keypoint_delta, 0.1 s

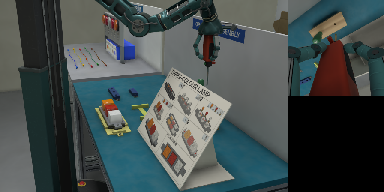R 273 289 1255, 1 100 -3, -67 -2 -75, 40, tips 0 -29 151, 22 13 150, -26 15 151. Base. Camera 608, 0 35 94, 100 -1 0

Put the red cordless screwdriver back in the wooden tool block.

R497497501490500489510501511t500531484i467481477m537478475 B517500500
